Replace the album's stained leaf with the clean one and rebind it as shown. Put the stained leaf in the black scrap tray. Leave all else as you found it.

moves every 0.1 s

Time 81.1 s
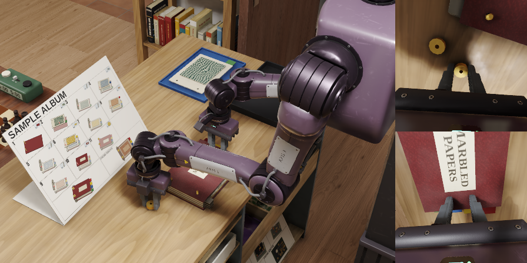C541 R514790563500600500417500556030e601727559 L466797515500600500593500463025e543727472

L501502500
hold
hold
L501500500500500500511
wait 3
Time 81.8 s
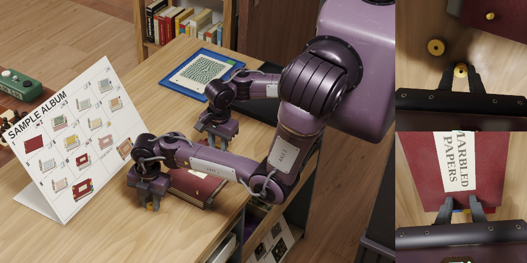C541 R514790563500600500417500556030e601727559 L466799515500600500592500462025e543727472

hold
hold
R502499500 L501495500500501501500
R503494501 L501488500500503501500
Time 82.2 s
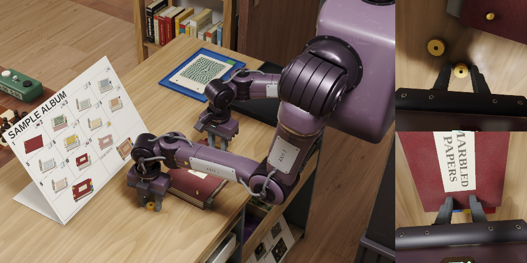C541 R514790563500600500417500556030e601727558 L466799515500600500592500462036e543727471

R505492504500500500540 L503482500500506500540
R508493509500500500540 L506479500500508500540
R511496513500500500540 L513481501500507500540
R513498517500500500540 L523487504500506500540
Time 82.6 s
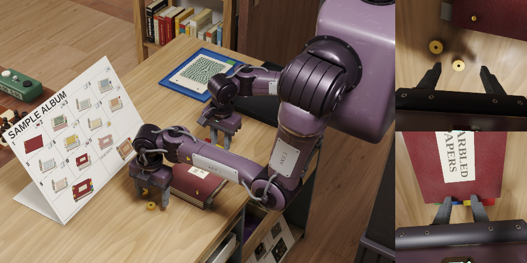C541 R516788566500600500417500556034e603727557 L468791516500600500588500453072e545728468

R512499516500500500540 L529492505500506500531
R510500512500500500540 L530495505500505500500
R506500507500500500540 L526496504500504500500
L520497503500503499500
